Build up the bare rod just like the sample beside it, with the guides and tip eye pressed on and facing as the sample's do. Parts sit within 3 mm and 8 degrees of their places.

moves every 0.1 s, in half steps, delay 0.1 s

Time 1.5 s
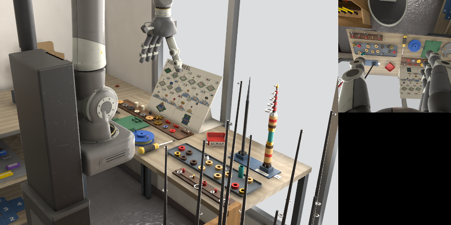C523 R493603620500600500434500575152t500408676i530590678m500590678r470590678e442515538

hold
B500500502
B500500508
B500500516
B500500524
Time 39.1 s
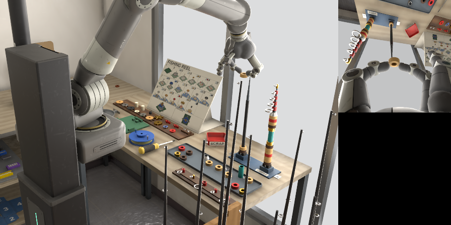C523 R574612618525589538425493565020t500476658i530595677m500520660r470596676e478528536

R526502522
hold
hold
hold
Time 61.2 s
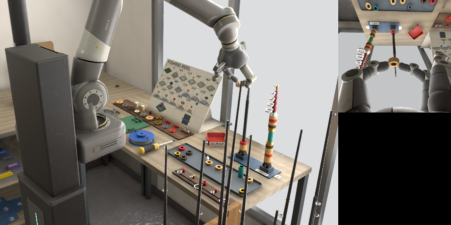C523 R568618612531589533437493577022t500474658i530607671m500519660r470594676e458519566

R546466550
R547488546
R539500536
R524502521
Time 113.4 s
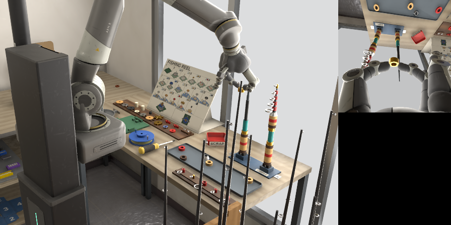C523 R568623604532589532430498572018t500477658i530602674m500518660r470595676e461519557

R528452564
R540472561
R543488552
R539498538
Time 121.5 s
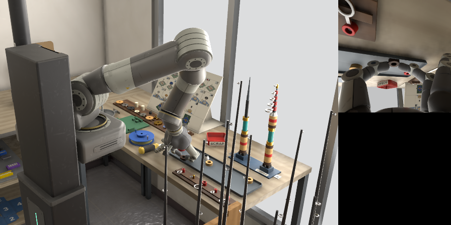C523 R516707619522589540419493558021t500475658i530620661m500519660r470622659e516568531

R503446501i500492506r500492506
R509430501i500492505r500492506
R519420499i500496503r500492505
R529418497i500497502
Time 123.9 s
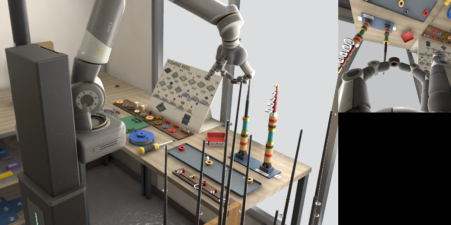C523 R565616615521589540419493558020t500476658i530606672m500520661r470595676e462520560

R562484535e553522513
R548496532
R531502522
R512502514
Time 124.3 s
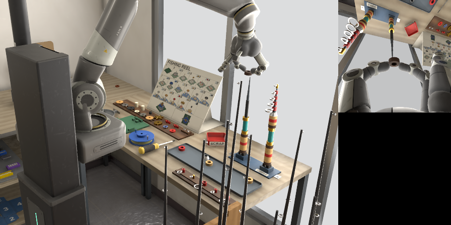C523 R577612621521589540419493558020t500476658i530606672m500520661r470595676e473525563

hold
hold
R498518496
R498536496
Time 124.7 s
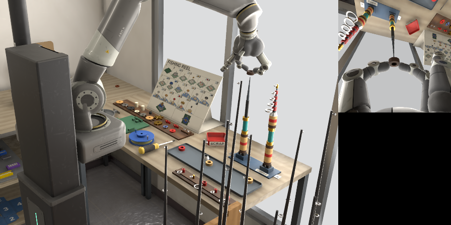C523 R580612623521589540419493558020t500476658i530606672m500520661r470595676e475526564

R499548498
R500554500
R498562501
R500568500
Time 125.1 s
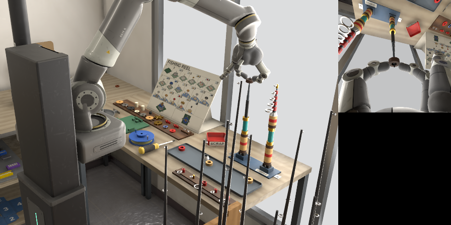C523 R580622623521589540419493558020t500476658i530606672m500520661r470595676e477527565

R500572500
R499572498e528518499
R500574500e531520496
R500576500
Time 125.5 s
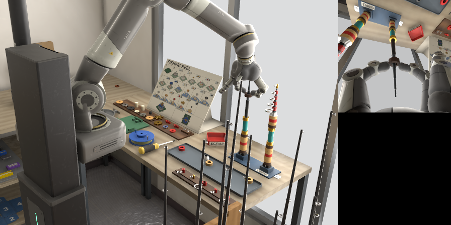C523 R580637623521589540419493558020t500476658i530606672m500520661r470595676e482530566

R500574500
R500566500
R499550498
R499532498
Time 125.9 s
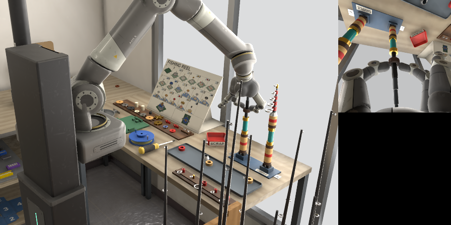C523 R580652623521589540419493558020t500476658i530606672m500520661r470595676e489535566

R500516500
hold
hold
hold
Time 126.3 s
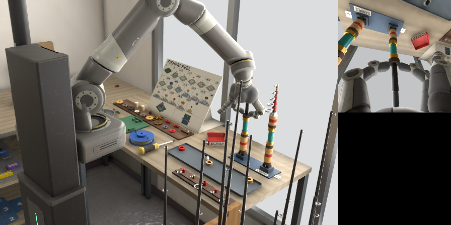C523 R580658623522589540419493558020t500476658i530606672m500520661r470595676e491537567

hold
Rt500504499i500501499m500493497r500500501
Rt500501499m500498499r500500501
Rt500499500i500501500m500501500r500499500
Rt500498500i500502499m500503500r500499500
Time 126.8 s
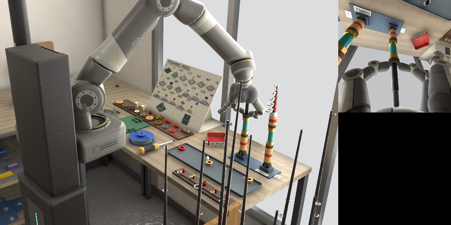C523 R580658623522589540419493558020t500476658i530604673m500520661r470596676e491537567

Rt500496500m500504500
Rt500496500i500508494m500506500r500512494
Ri500513491r500520489
Rr500520489
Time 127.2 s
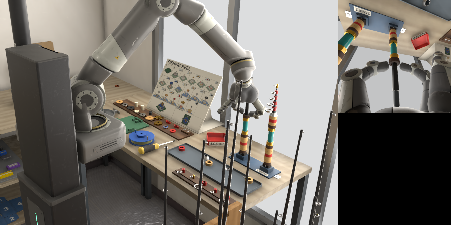C523 R580658623522589540419493558027t500473658i530607671m500523661r470596675e491537567

Ri500512491r500519487
Ri500508493r500512491
Ri500506495r500508493
Rr500505496
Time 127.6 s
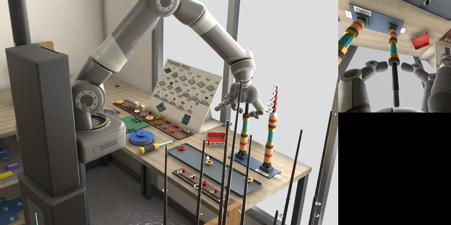C523 R580658623522589540419493558031t500471658i530621660m500526661r470620661e491537567

R497498497i500502498
R485494480
R471490460
R455496447500502500500i500503497
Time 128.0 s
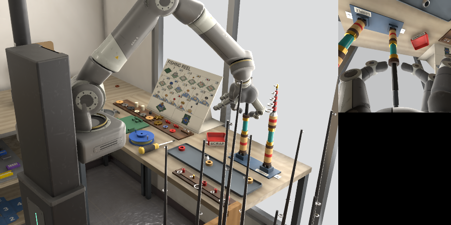C523 R578658621522589540419493558031t500471658i530623659m500526661r470625657e490536566

R440512444500506500500e467472462
R435544462500510500500
R433572480500514500500
R434586492501516502500i500505496
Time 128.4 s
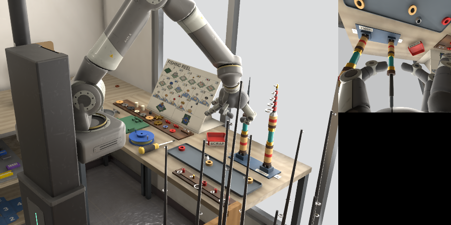C523 R566661611524589539422493562032t500471658i530622660m500526661r470625657e484530559

R438588495501516502500
R441580494500516500500i500503497
R446574494498514501500
R450574494498512501500
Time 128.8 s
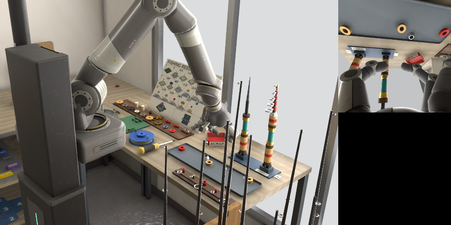C523 R553680610528589536430493571032t500471658i530625656m500526661r470625657e491535551

R455578497500512500500
R468572496502510499500
R484558498
R494536500
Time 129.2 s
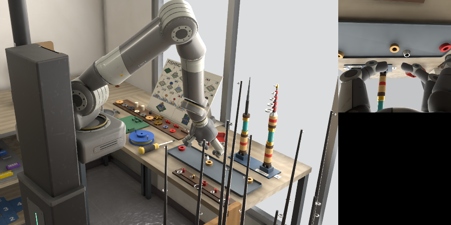C523 R543696609531589533437493577032t500471658i530625656m500526661r470625657e506552534

R498516501
hold
hold
hold
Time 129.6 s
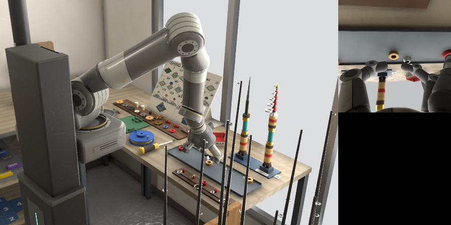C523 R542701609531589533437493577032t500471658i530625656m500526661r470625657e509558531

R500512500
R500524500
R500530500
R500526500
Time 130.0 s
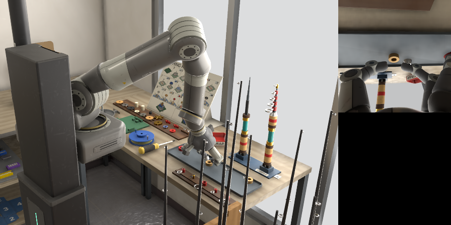C523 R542704609531589533437493577032t500471658i530625656m500526661r470625657e511561531

R500514500
hold
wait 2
Rt500505500m500494500
hold
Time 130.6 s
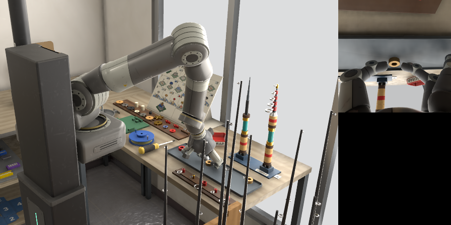C523 R543707609531589533437493577032t500471658i530625656m500526661r470625657e513565530

Rt500505500
Rt500504500m500494500
Rm500494500
Rt500498499m500499499
